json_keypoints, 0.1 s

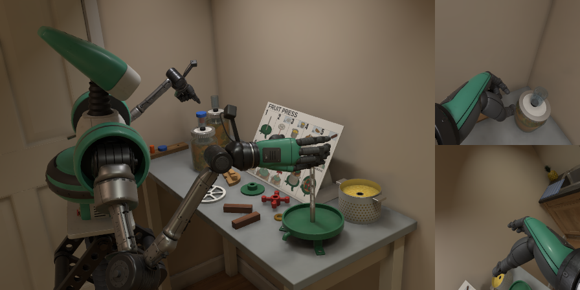R 468 -426 412, 80 58 -15, 59 -80 7, 96, tips 15 -12 123, 21 106 124, 4 106 125, -13 107 122, -28 104 102. L 471 636 243, 58 11 -81, 16 -99 -1, 16, tips 15 -25 124, 16 -69 125, 6 -43 74, -10 -40 66, -21 -39 59. Base. Camera 2 -1362 820, 25 90 -36, 95 -30 -8
{"right": {"points": [371.9, -494.7, 429.6, 434.1, -378.8, 407.8, 502.5, -472.2, 415.4], "thumb": [15.0, -12.0, 123.1], "index": [21.1, 105.7, 124.2], "middle": [4.0, 106.3, 125.3], "ring": [-12.5, 106.7, 121.6], "little": [-28.1, 104.4, 102.2]}, "left": {"points": [401.7, 623.6, 339.6, 474.0, 618.9, 242.3, 468.2, 654.0, 242.8], "thumb": [15.1, -25.5, 123.7], "index": [15.5, -69.0, 124.9], "middle": [6.3, -43.1, 73.8], "ring": [-9.6, -40.2, 65.8], "little": [-21.5, -39.1, 59.4]}, "base": [0.0, 0.0, 0.000]}

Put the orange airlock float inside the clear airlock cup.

{"right": {"points": [371.9, -495.0, 429.4, 434.1, -379.2, 407.6, 502.5, -472.7, 415.2]}, "left": {"points": [355.4, 620.3, 310.4, 429.3, 618.8, 214.0, 421.0, 656.1, 214.5], "thumb": [15.1, -22.2, 124.5], "index": [14.6, -70.9, 125.7], "middle": [6.2, -43.6, 74.0], "little": [-21.0, -38.9, 59.5]}, "base": [0.0, 0.2, 0.000]}
